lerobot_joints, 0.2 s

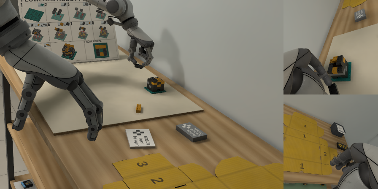R joints 61 110 -49 117 -86 61 -148, 492 -400 280, 0 0 -100, 100 0 0, 104, tips 9 -10 133, 25 112 135, 7 113 135, -11 113 131. L joints 51 90 -62 97 106 -39 -14, 626 510 85, -1 -5 -100, -88 47 -2, 13, tips 16 -30 123, 18 -70 124, 7 -47 68, -11 -46 61. Torso joints 670. Base. Camera 619 -997 598, 2 92 -39, 100 2 8
{"right_j1.pos": 61.5, "right_j2.pos": 109.9, "right_j3.pos": -48.7, "right_j4.pos": 117.4, "right_j5.pos": -86.3, "right_j6.pos": 60.6, "right_j7.pos": -147.8, "right_grip.pos": 100, "right_thumb_x.pos": 8.8, "right_thumb_y.pos": -10.0, "right_thumb_z.pos": 133.1, "right_index_x.pos": 24.9, "right_index_y.pos": 112.2, "right_index_z.pos": 134.9, "right_middle_x.pos": 6.5, "right_middle_y.pos": 112.7, "right_middle_z.pos": 135.3, "right_ring_x.pos": -11.4, "right_ring_y.pos": 113.1, "right_ring_z.pos": 131.3, "left_j1.pos": 51.2, "left_j2.pos": 89.9, "left_j3.pos": -62.0, "left_j4.pos": 97.2, "left_j5.pos": 106.2, "left_j6.pos": -38.9, "left_j7.pos": -14.4, "left_grip.pos": 13, "left_thumb_x.pos": 16.2, "left_thumb_y.pos": -29.6, "left_thumb_z.pos": 122.6, "left_index_x.pos": 17.7, "left_index_y.pos": -70.2, "left_index_z.pos": 124.1, "left_middle_x.pos": 7.1, "left_middle_y.pos": -47.4, "left_middle_z.pos": 68.4, "left_ring_x.pos": -10.8, "left_ring_y.pos": -45.8, "left_ring_z.pos": 60.8, "t1.pos": 670.2, "forward.pos": 0.0, "left.pos": 0.0, "turn_left.pos": 0.0}

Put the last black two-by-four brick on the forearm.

{"right_j1.pos": 61.4, "right_j2.pos": 109.9, "right_j3.pos": -48.8, "right_j4.pos": 117.4, "right_j5.pos": -86.2, "right_j6.pos": 60.5, "right_j7.pos": -147.9, "right_grip.pos": 100, "right_thumb_x.pos": 8.8, "right_thumb_y.pos": -9.9, "right_thumb_z.pos": 133.1, "right_index_x.pos": 24.9, "right_index_y.pos": 112.2, "right_index_z.pos": 134.9, "right_middle_x.pos": 6.5, "right_middle_y.pos": 112.7, "right_middle_z.pos": 135.4, "right_ring_x.pos": -11.4, "right_ring_y.pos": 113.0, "right_ring_z.pos": 131.4, "left_j1.pos": 55.1, "left_j2.pos": 79.4, "left_j3.pos": -56.6, "left_j4.pos": 82.0, "left_j5.pos": 116.7, "left_j6.pos": -55.3, "left_j7.pos": -38.5, "left_grip.pos": 0, "left_thumb_x.pos": 17.2, "left_thumb_y.pos": -38.5, "left_thumb_z.pos": 119.7, "left_index_x.pos": 19.0, "left_index_y.pos": -61.2, "left_index_z.pos": 120.7, "left_middle_x.pos": 7.1, "left_middle_y.pos": -49.1, "left_middle_z.pos": 67.9, "left_ring_x.pos": -10.8, "left_ring_y.pos": -46.5, "left_ring_z.pos": 60.1, "t1.pos": 670.2, "forward.pos": 0.0, "left.pos": 0.0, "turn_left.pos": 0.0}
